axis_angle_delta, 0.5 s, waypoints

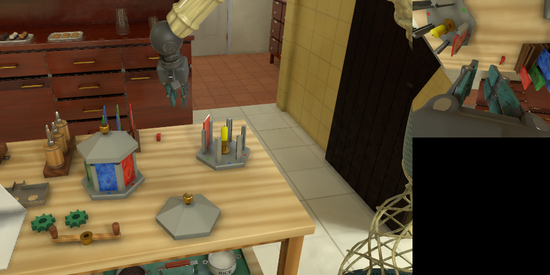R 801 -256 205, -6 -42 -91, 99 -11 -2, 24. Camera 682 757 641, 3 -87 -50, -100 -3 0

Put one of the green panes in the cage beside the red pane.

position: 18.6 -0.3 -1.6; rotation: 0.00 -0.03 1.00 13.6; gripper: 2.3
